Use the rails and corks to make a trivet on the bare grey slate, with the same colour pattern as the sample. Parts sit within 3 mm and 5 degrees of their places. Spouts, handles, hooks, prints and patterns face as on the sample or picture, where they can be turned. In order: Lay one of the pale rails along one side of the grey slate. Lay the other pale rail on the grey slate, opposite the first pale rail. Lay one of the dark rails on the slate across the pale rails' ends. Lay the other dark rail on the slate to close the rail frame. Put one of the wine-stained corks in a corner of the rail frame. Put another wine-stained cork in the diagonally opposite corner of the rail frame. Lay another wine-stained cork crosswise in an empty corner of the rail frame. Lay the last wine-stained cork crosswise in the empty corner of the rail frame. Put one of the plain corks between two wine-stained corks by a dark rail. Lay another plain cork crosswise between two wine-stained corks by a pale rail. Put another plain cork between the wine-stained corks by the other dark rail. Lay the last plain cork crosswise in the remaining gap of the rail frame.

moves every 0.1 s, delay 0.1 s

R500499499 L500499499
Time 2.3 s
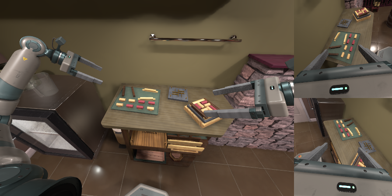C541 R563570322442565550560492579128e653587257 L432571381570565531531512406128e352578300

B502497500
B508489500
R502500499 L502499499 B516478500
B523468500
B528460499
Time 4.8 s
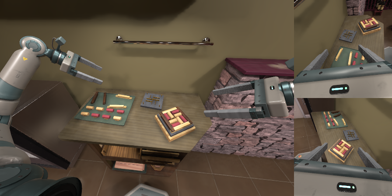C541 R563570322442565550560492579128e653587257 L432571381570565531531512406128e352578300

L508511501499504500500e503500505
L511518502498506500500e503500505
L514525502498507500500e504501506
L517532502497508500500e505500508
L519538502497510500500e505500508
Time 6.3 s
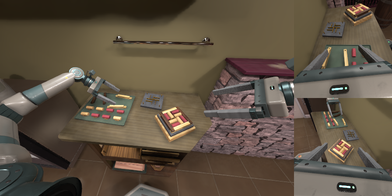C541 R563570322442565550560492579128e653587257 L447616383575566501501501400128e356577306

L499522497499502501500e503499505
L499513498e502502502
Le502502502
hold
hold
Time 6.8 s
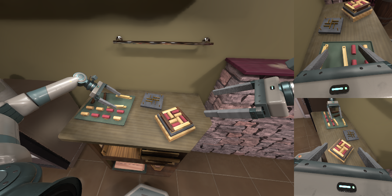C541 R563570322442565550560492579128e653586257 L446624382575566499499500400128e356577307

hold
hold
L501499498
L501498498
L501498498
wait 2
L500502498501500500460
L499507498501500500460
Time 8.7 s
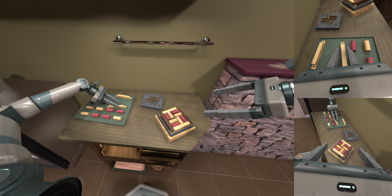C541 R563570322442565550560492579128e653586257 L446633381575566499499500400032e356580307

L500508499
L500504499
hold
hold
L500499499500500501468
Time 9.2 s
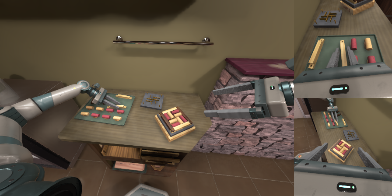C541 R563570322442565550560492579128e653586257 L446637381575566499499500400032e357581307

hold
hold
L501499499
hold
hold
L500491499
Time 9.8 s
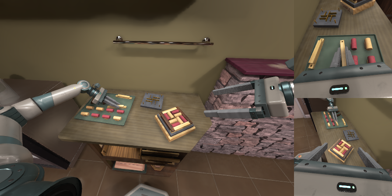C541 R563570322442565550560492579128e653586257 L446637381574567499499500400017e357581307

L501482499
L505466499501501500500
L513456499501502500500
L530459499500504499500
L548469500500506499500
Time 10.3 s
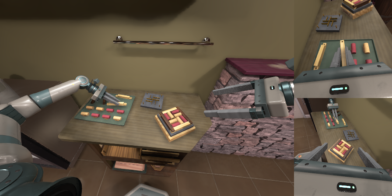C541 R563570322442565550560492579128e653587257 L448627382574567499498500400017e357579307

L561483501500507500500e531508535
L567492501500507500500e536509538
L569496500500506500500
L569497500500506500500
L569498500501506500500
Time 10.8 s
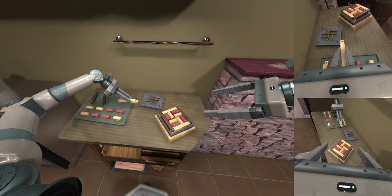C541 R563570322442565550560492579128e653586257 L472621382574567491489500401017e368581320

L569499500501506500500
L569500500500506500500
L567501501500506500500
L561505500500506500500
L553509500501505499500
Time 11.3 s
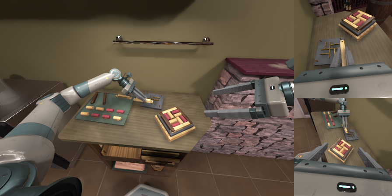C541 R563570322442565550560492579128e653586257 L500622382573567485480499402017e387585334

L538512500501504499500
L523513500
L511510499
L504505499500500500500
hold
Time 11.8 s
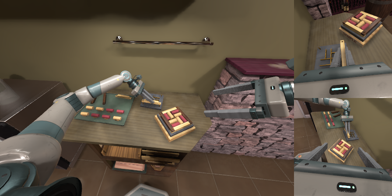C541 R563570322442565550560492579128e653586257 L512627383573566482476500403017e399589339

hold
hold
hold
hold
hold
L499499499
hold
hold
L499499499
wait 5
L499500499
L498501499
L498503499
L499505499
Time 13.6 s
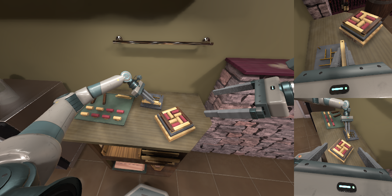C541 R563570322442565550560492579128e653586257 L512627383572567482476500403017e399589339

L499507499
L500509498
L500510498
L500510498
L499509499
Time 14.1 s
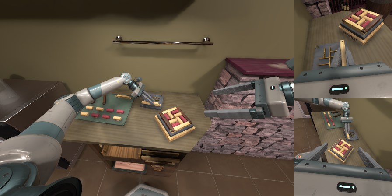C541 R563570322442565550560492579128e653586257 L512630382572567482476500403017e399591338

L499508499
hold
hold
hold
hold
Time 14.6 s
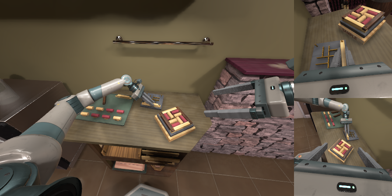C541 R563570322442565550560492579128e653586257 L512633382572567482476500403017e399592338

L499499494
L497499490
L496499485
L496499482
L496500485
hold
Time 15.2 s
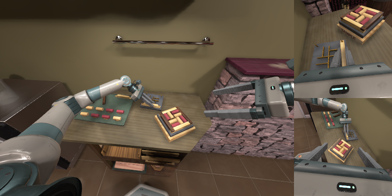C541 R563570321442565550560492579128e653586256 L511633380573566483476502403017e397592336

hold
hold
hold
hold
L500500496499501500511
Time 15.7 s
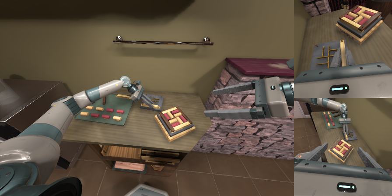C541 R563570321442565550560492579128e653586257 L511633379573566483476501403017e396593336

hold
hold
hold
L500497500
L499489500
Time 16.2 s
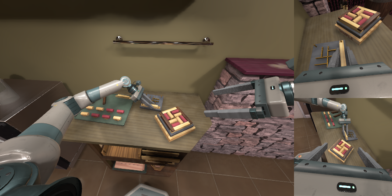C541 R563570322442565550560492579128e653586257 L511634378572566482475500403028e396593336

L497479501
L486469507
L472464514
L456470523500500499500
L444481529
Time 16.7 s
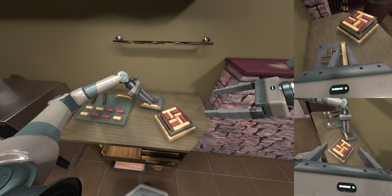C541 R563570322442564550560492579128e653586257 L506624381572566482475500403028e394589337

L437491533e483488494
L434495535500500499500
L434497535500500499500
L434498535500500499500
L434500535500500499500
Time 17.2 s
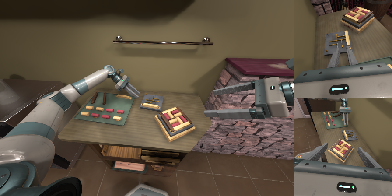C541 R563570322442565550560492579128e653586257 L481621395574565481475500403028e388584335

L435503535
L440510531500500499500
L449517527
L465521518
L480521510
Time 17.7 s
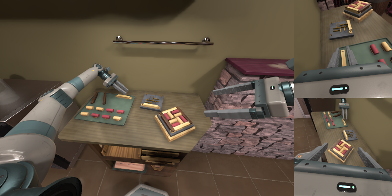C541 R563570322442565550560492579128e653586257 L457624408575563481475500403028e390581336

L491515503
L497508500
L499503499
hold
hold
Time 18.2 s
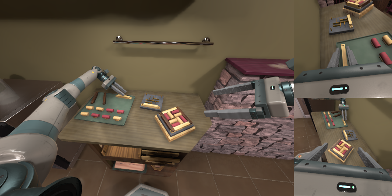C541 R563570322442565550560492579128e653586257 L454629410575564481475500403028e392582338

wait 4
L501499498
hold
hold
hold
L500507499
L500515499
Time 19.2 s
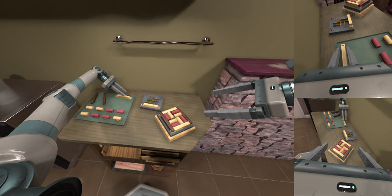C541 R563570322442565550560492579128e653586257 L454630410575564481475500403028e392583338

L500521499
L500520499
L500513499
hold
hold
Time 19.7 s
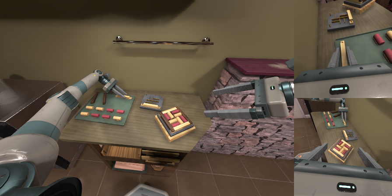C541 R563570322442565550560492579128e653586257 L454637410575564481475500403028e394585338

hold
L500499498500500500472
hold
L500499499
hold
hold
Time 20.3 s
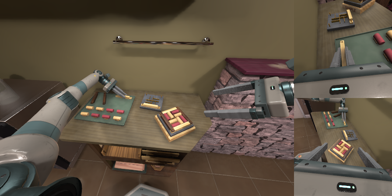C541 R563570322442565550560492579128e653586257 L454637410575564481475500403017e394586338

hold
L500490498
L502479498
L510463499
L521454499
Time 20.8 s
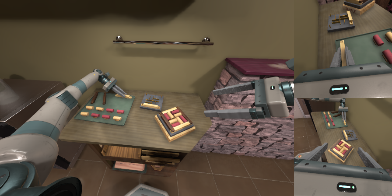C541 R563570322442565550560492579128e653586257 L454634410575564481475500403017e394585338

L540459499
L557472499
L569485499
L575493499
L576497499
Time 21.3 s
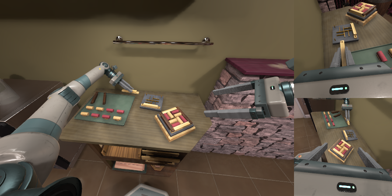C541 R563570322442565550560492579128e653586257 L473622410574564481475500403017e397581341

L576498498500499499500
L576499499
L575500499
L571504499
L563508499
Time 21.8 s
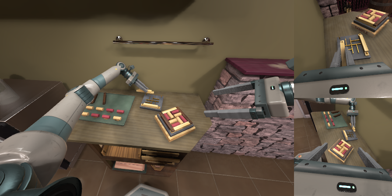C541 R563570322442565550560492579128e653586257 L503622410575563481475500403017e412583346

L546512499
L529514499
L513511499
L505506498
hold
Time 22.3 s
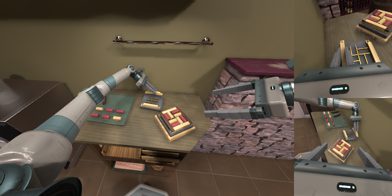C541 R563570322442565550560492579128e653586257 L518626410575563481476500403017e425585348

hold
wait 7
L498499499
hold
hold
hold
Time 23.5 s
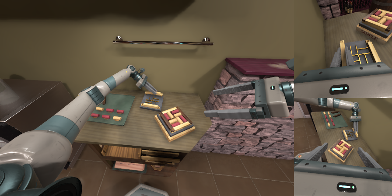C541 R563570322442565550560492579128e653586257 L518627410575563481476500403017e425585348

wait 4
L500499499
L500500499
L500503499
L500505499
L499508499
L499509499
L499510499
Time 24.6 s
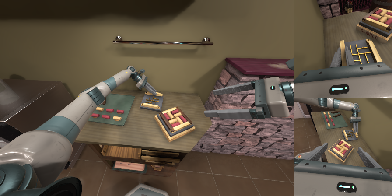C541 R563570322442565550560492579128e653586257 L519629410575563481476500403017e426586348

L500510499
L500509500
L500507500
hold
L499502500
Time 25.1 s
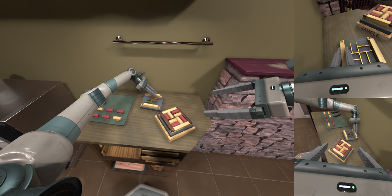C541 R563570322442565550560492579128e653586257 L519633410575563481476500403017e427588348

hold
hold
L499500500500500500511
hold
hold
hold
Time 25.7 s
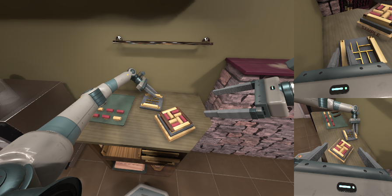C541 R563570322442565550560492579128e653586257 L519634410575564481476500403028e427588348

L499493498
L499484498500498500500
L493474499500494500500e480490500
L481466500500487500500
L465467500500481501500
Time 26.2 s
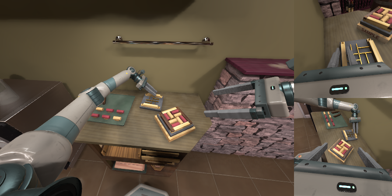C541 R563570321442564550560492579128e653586257 L518629410575564484479500402028e425587348

L452474499499477500500
L443485498499476500503
L439493498499475500500
L437497498499475501500
L437498499499474501500
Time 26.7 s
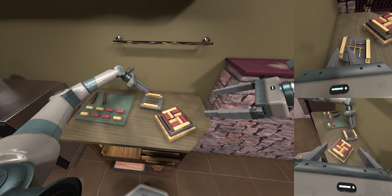C541 R563570322442564550560492579128e653586257 L498621411576565508511499401031e397584340

L437498498499474501500
L436498498499474500500
L436498498499474500500
L435499498499474501500
L435498498499475501500
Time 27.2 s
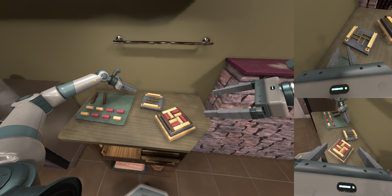C541 R563570322442564550560492579128e653586257 L472621411567566534546498411031e373580325

L435499497498475501500
L435499497498474501500e467481467
L435499497499474501500
L434498497499474501500
L434499496499474501500
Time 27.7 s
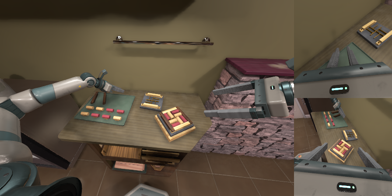C541 R563570322442565550560492579128e653586257 L446621410550568554575498433031e358573311

L433498496499474501500
L433498496499474501500
L433499496499474502500
L433499496499474502500
L433499495499474502500
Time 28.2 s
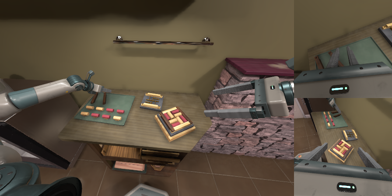C541 R563570322442565550560492579128e653586257 L419621409527569567593498464031e349567299

L432500495499473501500
L436506494499474501500
L442513494500476501500
L454518495500480502500
L470521496500486501500
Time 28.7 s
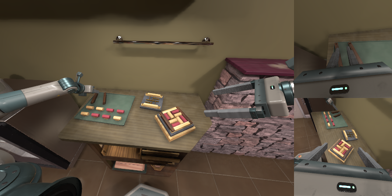C541 R563570322442565550560492579128e653586258 L394624408502571571600499499031e345564291

L484517498500491501500
hold
L498504499
hold
hold
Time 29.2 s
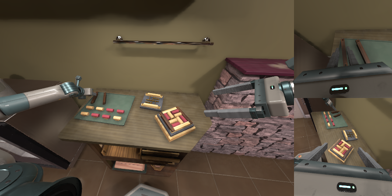C541 R563570322442565550560492579128e653586257 L388629407494570571600500509031e345565290

hold
hold
hold
L501499499
hold
L502499499
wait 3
L501507498
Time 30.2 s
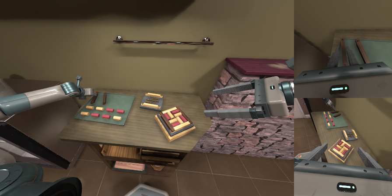C541 R563570322442565550560492579128e653586257 L388629407493571571600500509031e345565291

L501515497500501500500
L501521497
L500519498
L501514498
hold
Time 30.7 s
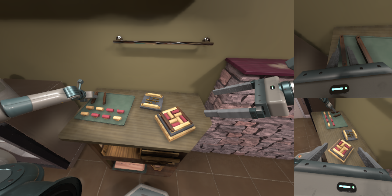C541 R563570322442565550560492579128e653586257 L388636407494571570600500508031e345567291

hold
hold
hold
L500498499500500500469
hold
L500498499
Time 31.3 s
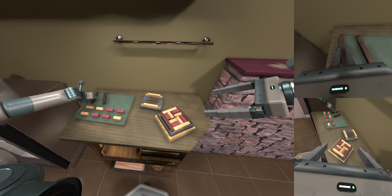C541 R563570322442565550560492579128e653586257 L388637407494571570600500508017e345568291

hold
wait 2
L501489499
L503479499
L513465499500504500500
L526459498500509500500e500488503
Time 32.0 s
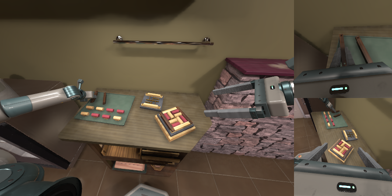C541 R563570322442565550560492579128e653586257 L389633407494571570600500508017e345567291

L546465497500514500500e504495509
L562476496500517500500e507501515
L569489495500519500500e511510520
L567495495500518500500e512512521
L554498496500515500500
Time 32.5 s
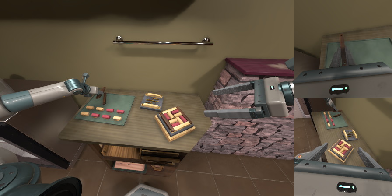C541 R563570322442565550560492579128e653587257 L409623406508571570599500488017e346566294

L539498496500510500500
L522498497500506499500
L511498498
hold
hold
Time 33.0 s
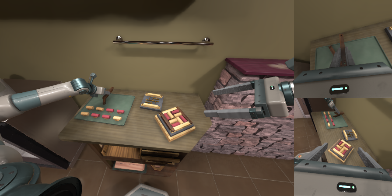C541 R563570322442565550560492579128e653587257 L421623405517571568597500476017e349569299

L501499499
hold
B501497500
B502487500
B504473500
B506459500
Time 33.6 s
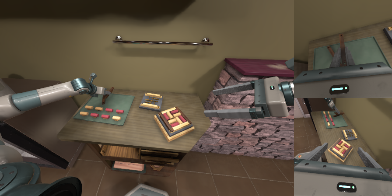C541 R564570322443565550560492579128e654587257 L422624405517571568597499476017e350569299

B508449500
B509442500
B509440500
B509442500
B508448500
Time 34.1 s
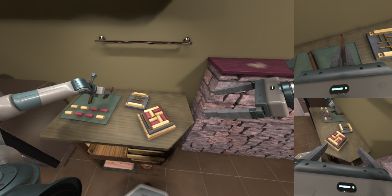C541 R563570322442565550560492579128e649587257 L422623405517571568597500476017e346569300

B506456500
B505468500
B503481500
hold
hold
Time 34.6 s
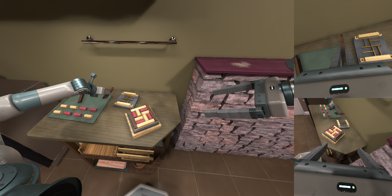C541 R563570322442564550560492580128e651586258 L421623405516571568597500476017e347569299

hold
hold
hold
hold
hold
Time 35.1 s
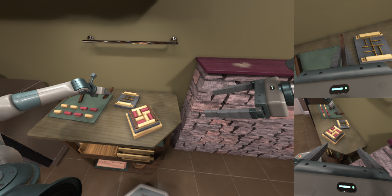C541 R563570322442565550560492579128e653587257 L422623405517571568597500476017e349569299

hold
L507499498
L516499498
L531500497
L542501496
